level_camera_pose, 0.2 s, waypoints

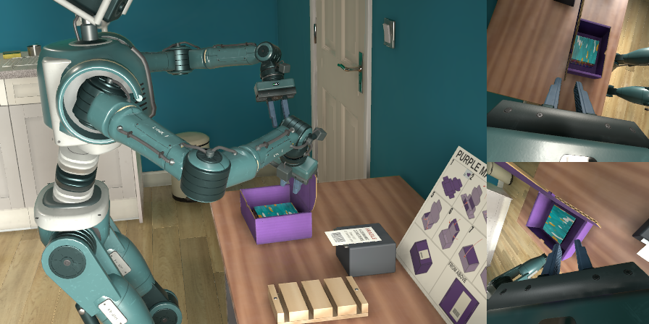R 87 595 1563, -3 81 59, 79 38 -48, 26. L 82 523 1879, 12 86 -49, -98 3 -20, 26. Base. Camera 1520, -2 32 95, 100 5 0
R522649641497581559579538452026 L520631720512586451402503480026 B500500500

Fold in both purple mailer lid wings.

R532641628490571570599515498026
